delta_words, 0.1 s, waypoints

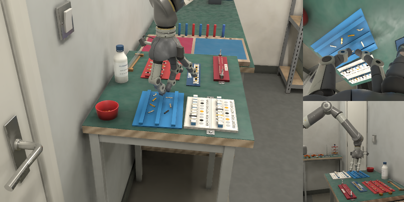R 43 470 937, 1 100 0, 66 -1 75, 8, tips 0 -16 176, 30 125 157, 0 14 178, -30 125 157. Base. Camera 536, 0 49 87, 100 1 0

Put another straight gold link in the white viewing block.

R left 24 down 3 away 14 ccw 5 close 1t500500500i500501500m500500500r500500500 B500500500
